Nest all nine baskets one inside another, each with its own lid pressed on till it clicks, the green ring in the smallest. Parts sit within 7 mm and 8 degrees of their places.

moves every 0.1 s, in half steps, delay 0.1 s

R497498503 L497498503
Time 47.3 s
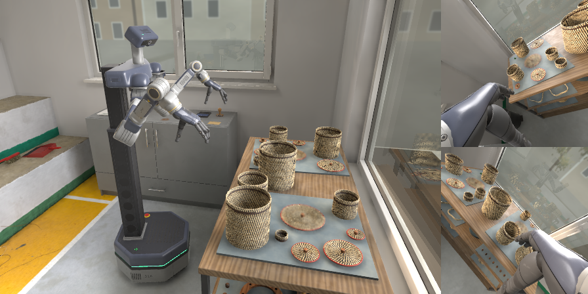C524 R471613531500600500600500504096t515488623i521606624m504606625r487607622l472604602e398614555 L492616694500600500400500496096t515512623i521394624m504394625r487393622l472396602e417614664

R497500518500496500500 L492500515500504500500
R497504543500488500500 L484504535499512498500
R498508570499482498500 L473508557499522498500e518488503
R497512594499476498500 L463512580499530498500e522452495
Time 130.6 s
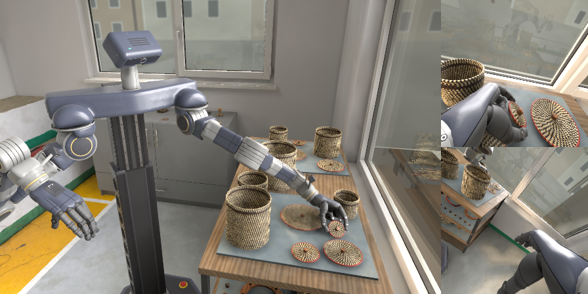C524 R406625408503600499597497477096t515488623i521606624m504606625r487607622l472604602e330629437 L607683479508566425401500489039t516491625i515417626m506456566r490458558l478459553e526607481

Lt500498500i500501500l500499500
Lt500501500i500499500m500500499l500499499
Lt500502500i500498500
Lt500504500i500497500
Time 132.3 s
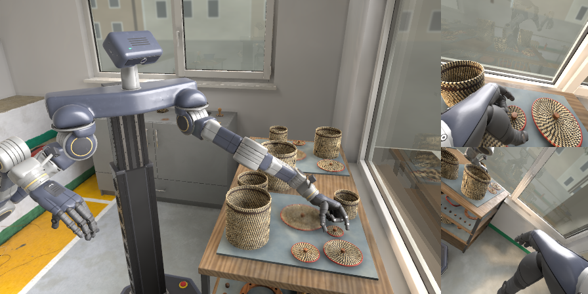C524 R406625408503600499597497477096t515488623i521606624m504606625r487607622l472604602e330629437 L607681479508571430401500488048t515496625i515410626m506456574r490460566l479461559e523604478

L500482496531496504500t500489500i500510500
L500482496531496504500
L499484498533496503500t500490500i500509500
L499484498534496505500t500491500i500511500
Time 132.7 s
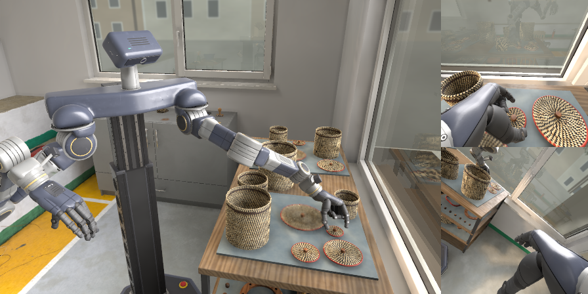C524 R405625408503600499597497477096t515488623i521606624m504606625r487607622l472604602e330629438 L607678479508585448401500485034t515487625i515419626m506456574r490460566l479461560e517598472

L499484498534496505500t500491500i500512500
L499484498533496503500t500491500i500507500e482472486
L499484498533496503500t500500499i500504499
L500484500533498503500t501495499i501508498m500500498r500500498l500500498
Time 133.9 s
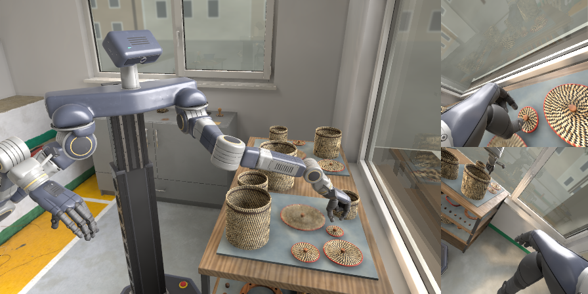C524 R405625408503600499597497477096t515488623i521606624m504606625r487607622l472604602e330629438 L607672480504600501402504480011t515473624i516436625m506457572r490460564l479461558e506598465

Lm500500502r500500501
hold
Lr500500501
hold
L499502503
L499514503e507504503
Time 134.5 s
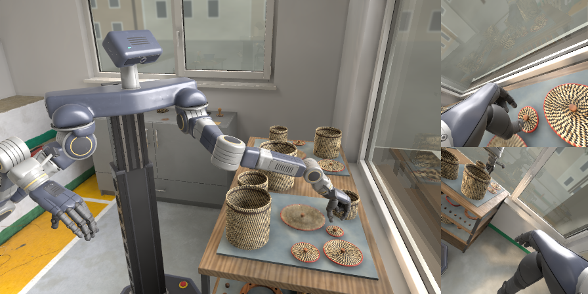C524 R405625408503600499597497477096t515488623i521606624m504606625r487607622l472604602e330629438 L607672480504600501402504480015t515474624i515432626m506457574r490460566l478461559e506598465

L499528503t500496500i500505500
L501532502t500495500
L501532502i500506500
L500530504t500496500i500506500
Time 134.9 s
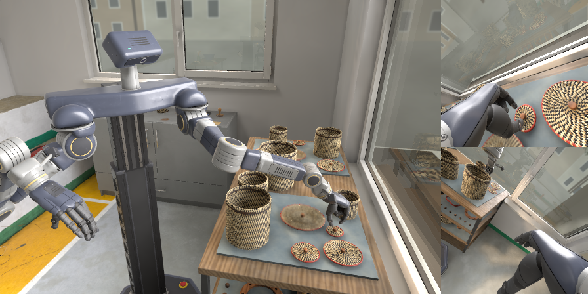C524 R405625408503600499597497477096t515488623i521606624m504606625r487607622l472604602e330629438 L607678480504600501402504480009t515471624i515436626m506457574r490460566l478461559e507602466

L499526503t500496500i501506500
L498516504t500496500i501506500
Lt500496500i501506500
L499502503t500495500i500501500
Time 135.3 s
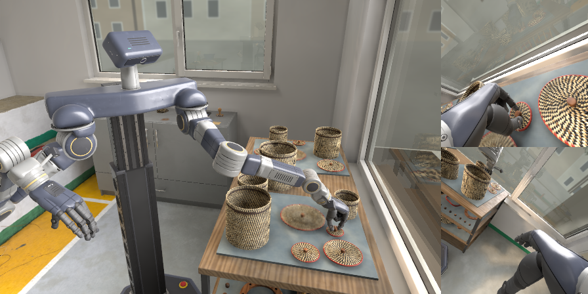C524 R405625408503600499597497477096t515488623i521606624m504606625r487607622l472604602e330629438 L607682480504600501402504480004t515468625i516441626m506457574r490460566l478461559e507604467

Lt500497499i501505498
Lt501492497i502510496m500500498r500500499l501500499
Lt501487495i502516494m500500497r500500497l501500497
Lt501485495i502516494
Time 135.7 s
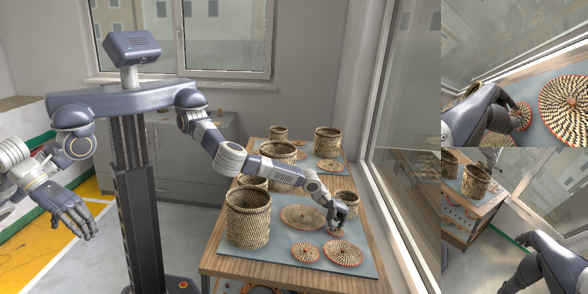C524 R405625408503600499597497477096t515488623i521606624m504606625r487607622l472604602e330629438 L607682480504600501402504480002t515467624i516443626m506457573r490460565l479461559e507604467

Lm500500497r500500497
L498498501m500500497r500500497l501500498
L498478501m500500497l501500498
L497452502m500500497r500500497l500500498e495468492
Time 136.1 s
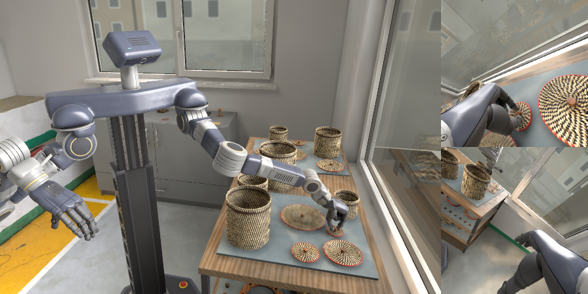C524 R406625408503600499597497477096t515488623i521606624m504606625r487607622l472604602e330629438 L607681480503600501402503480002t515466624i516443625m506456569r490460561l479461555e507604466

L487426506500498500500m500500497r500500497l500500498e484450486
L472414508501496502500e472442482
L455414512500496500500m500500497r500499498l500499498
L439424515
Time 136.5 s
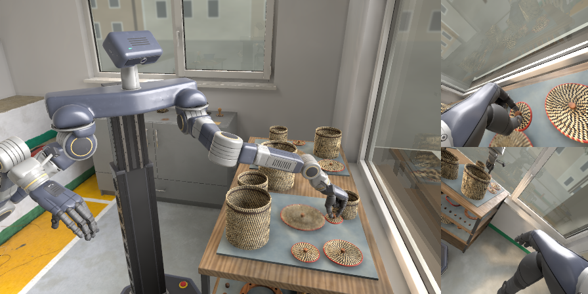C524 R405626408503600499597497477096t515488623i521606624m504606625r487607622l472604602e330629437 L602664481503600501403503478002t515466624i516443625m507456566r490460558l479460553e501591463

L430430516500498500500
L426434518501496502500m500499498r499499499l500499499e435448487
L426434518501496502500e434446492
L426434518501496502500
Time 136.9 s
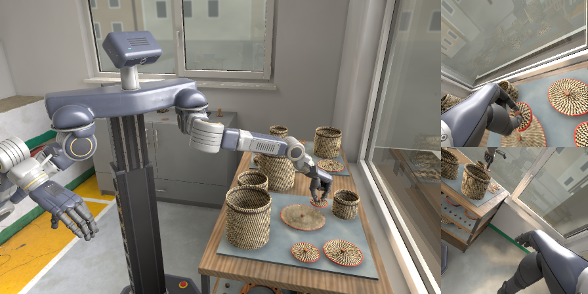C524 R405625408503600500597497477096t515488623i521606624m504606625r487607622l472604602e330629438 L586649484504600501403504475002t515466624i516443625m507455564r490459557l478459552e486579459

L425434519r500499499l500499499
L425434519501496502500
L427436520
L432440519501498502500e427510501
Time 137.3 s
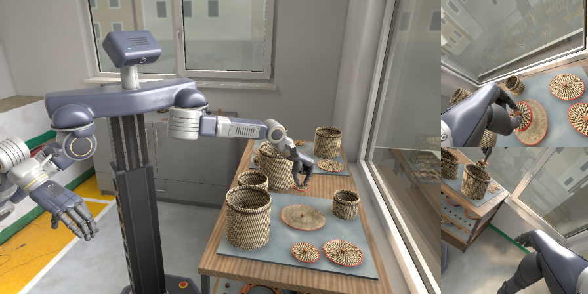C524 R405625408503600499597497477096t515488623i521606624m504606625r487607622l472604602e330629438 L569635488503600501404503473002t515466624i516443625m507455563r490458556l478458551e469571460

L446450515500498500500e441532497
L461464510500498500500e460522499
L480480506
hold
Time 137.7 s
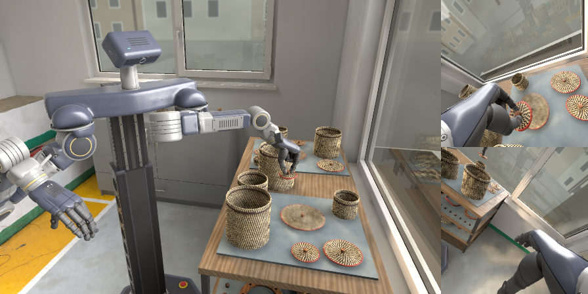C524 R405625408503600500597497477096t515488623i521606624m504606625r487607622l472604602e330629437 L560626490503600501404504472002t515466624i516443625m507455563r490458556l478458551e459575460

hold
hold
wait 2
L502500503t503485495m500500499r500499499
hold
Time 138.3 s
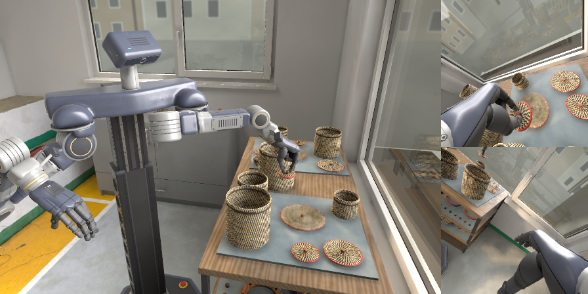C524 R405625408503600499597497477096t515488623i521606624m504606625r487607622l472604602e330629438 L560626490503600501404503472002t515466624i516443625m507455563r490458556l478458551e459575460

hold
hold
Le503510498
Le505532492
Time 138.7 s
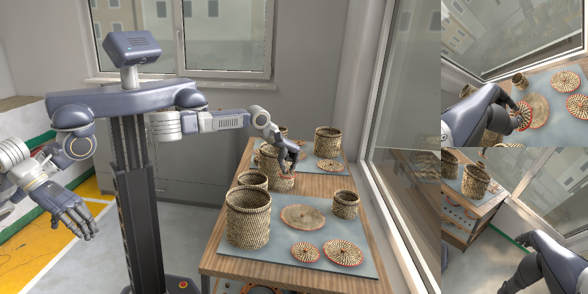C524 R405625408503600499597497477096t515488623i521606624m504606625r487607622l472604602e330629438 L560627490503600501404503472002t516466624i516443625m507455563r490457556l478458551e460575460

Le508546490
hold
Le503514498
L500498504
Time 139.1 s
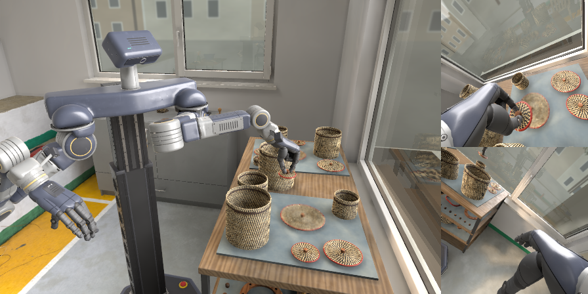C524 R405625408503600499597497477096t515488623i521606624m504606625r487607622l472604602e330629438 L560627490503600501404503472002t516466624i516443625m507455563r490457556l478458551e460582459

hold
hold
hold
B497504505
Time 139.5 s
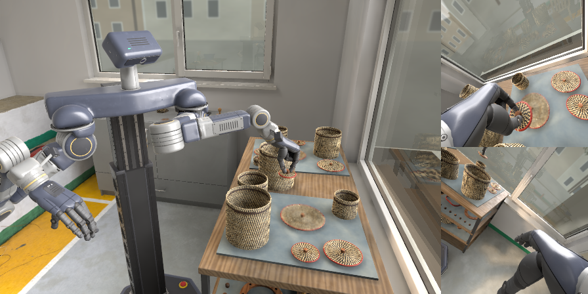C524 R405625408503600499597497477096t515488623i521606624m504606625r487607622l472604602e330629437 L560626490503600501404503472002t516466624i516443625m507455563r490457556l478458551e460582459

B490513517
B480524532
B471534545
B466540553
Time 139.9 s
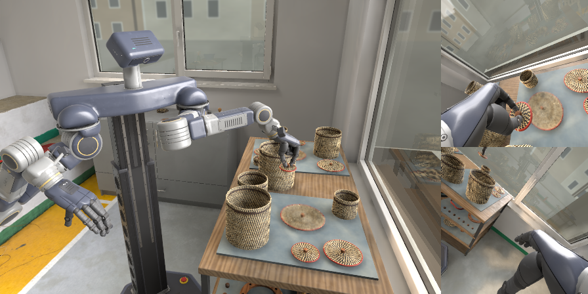C524 R419626418504600500599496486096t515488623i521606624m504606625r487607622l472604602e341629442 L566626513503600502407504463002t516466624i516443625m507455563r490457556l478458551e470582474

B465542555
B467539551
B472532543
B481522530
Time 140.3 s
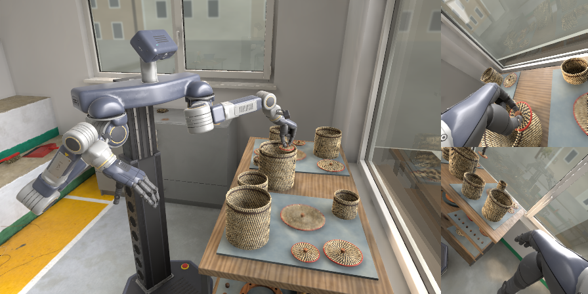C524 R441625443503600500600497501096t515488623i521606624m504606625r487607622l472604602e360629452 L572627560503600501414503449002t516466624i516443625m507455563r490457556l478458551e482582504

B491511515
B496508510
B493517519
B486531535
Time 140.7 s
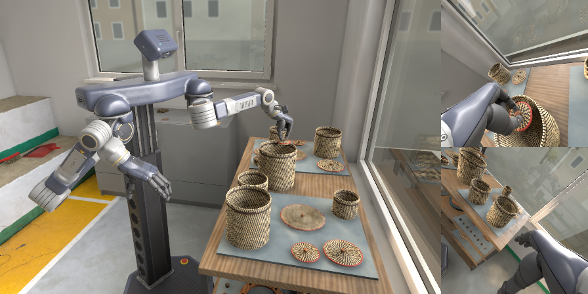C524 R447626447504600501600496506096t515488623i521606624m504606625r487607622l472604602e367629456 L572626571503600503416504445002t516466624i516443625m507455563r490457556l478458551e486582514

B480543547
B477549554
B476550555
B478545550
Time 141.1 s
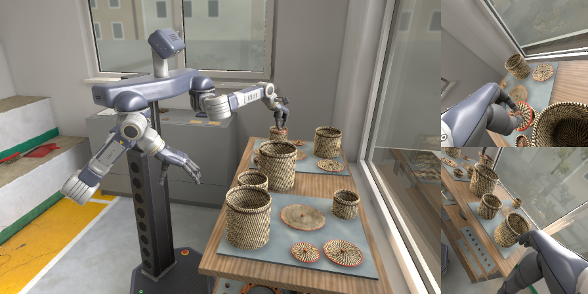C524 R472625478503600500598497522096t515488623i521606624m504606625r487607622l472604602e390629469 L575627619502600502426503433002t516466624i516443625m507455562r490457556l478458551e499581546

B483535540
B489522526
hold
hold
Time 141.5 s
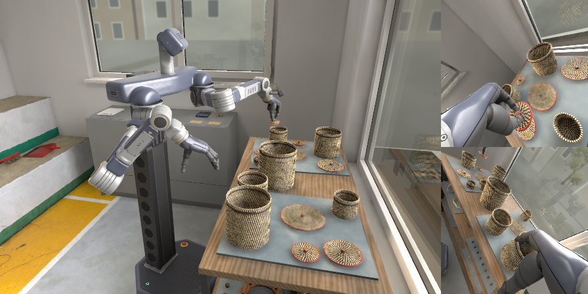C524 R481625492503600501595497530096t515488623i521606624m504606625r487607622l472604602e401629478 L572627642502600502432503427002t516466624i516443625m507455562r490457556l478458551e502582563

hold
Lt501486495
hold
hold
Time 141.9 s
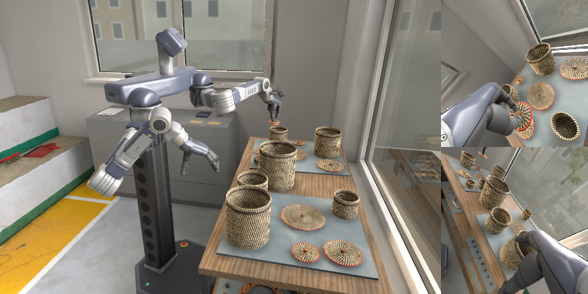C524 R480626490503600501595497530096t515488623i521606624m504606625r487607622l472604602e400629478 L572626639502600503432504427002t515466624i516443625m507455562r490457556l478458551e502582562

hold
hold
hold
hold
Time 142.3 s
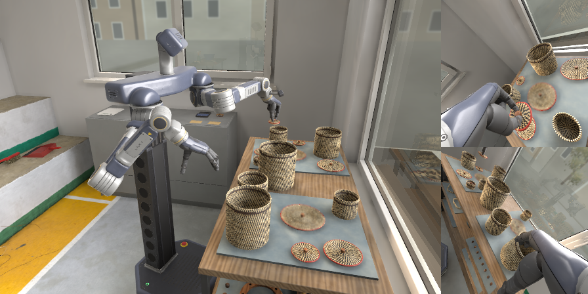C524 R480625491503600501595497529096t515488623i521606624m504606625r487607622l472604602e400629478 L572626640502600503432503427002t515466624i516443625m507455562r490457556l478458551e502582562

L488518496500498500500
L476540491
L465560481500496500500
L459574473500494500500e447548482
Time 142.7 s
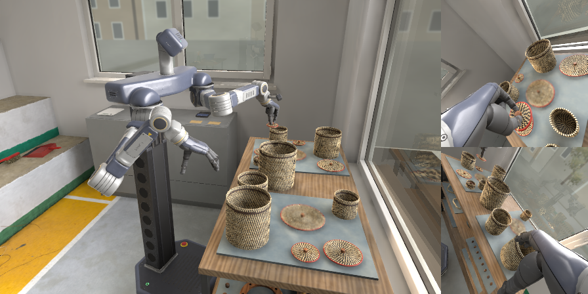C524 R480625491503600501595497530096t515488623i521606624m504606625r487607622l472604602e400629478 L568634637502600503433503426002t515466624i516443625m507455562r490457556l478458551e497588560

L455580469500492500500e437544482
L453580471498492498500
L453580471498494498500
L457576475500494500500
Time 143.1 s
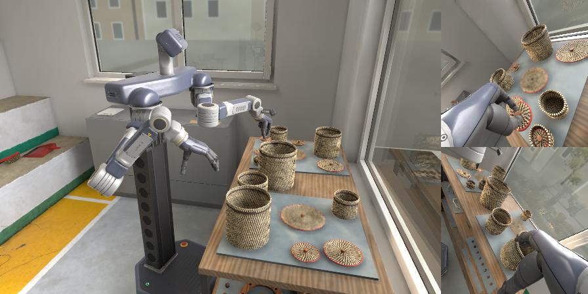C524 R480625491503600501595497530096t515488623i521606624m504606625r487607622l472604602e401629478 L558652630503600503437504422002t515466624i516443625m507455562r490457556l478458551e482598557

L465564481e450534501
L474546487500496502500
L486524492
hold
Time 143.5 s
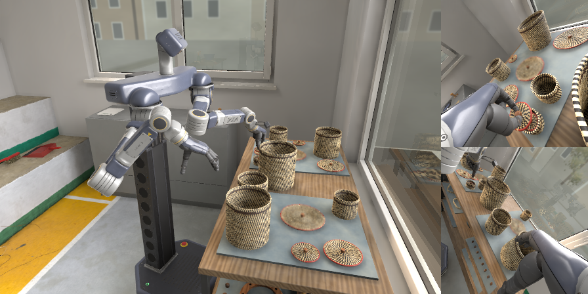C524 R480625491503600501595497530096t515488623i521606624m504606625r487607622l472604602e401629478 L552663626502600503439504420002t515466624i516443625m507455562r490457556l478458551e473604557

hold
hold
hold
L500518504
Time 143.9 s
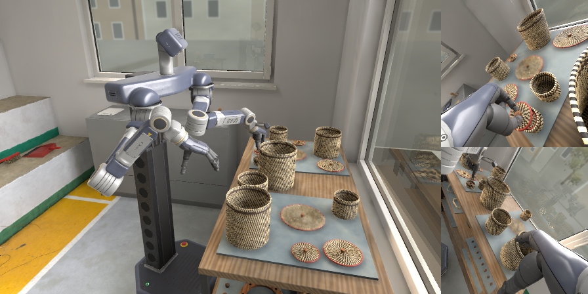C524 R480625491503600501595497530096t515488623i521606624m504606625r487607622l472604602e401629478 L553663626502600503439504421002t515466624i516443625m507455562r490457556l478458551e474604557

L500534506
L498534506
L500526506
L500520504
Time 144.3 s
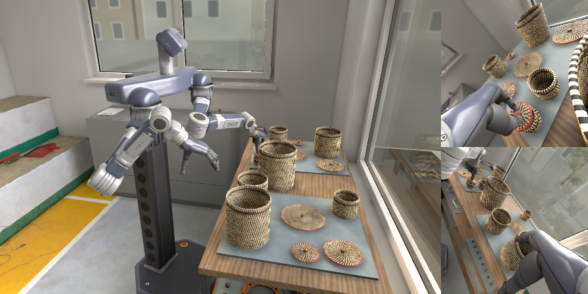C524 R480625491503600501595497530096t515488623i521606624m504606625r487607622l472604602e401629478 L553669627502600503439504421002t515466624i516443625m507455562r490457556l478458551e474608558

L498518504
L498518502
L500518502e504504502
L500518502
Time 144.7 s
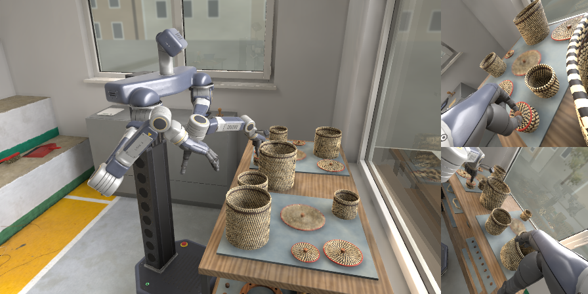C524 R480625491503600501595496530096t515488623i521606624m504606625r487607622l472604602e400629478 L553672627502600503439504421002t515467624i516444625m507455562r490457556l478458551e474610558

L498524502498500500500
hold
L500524502
hold
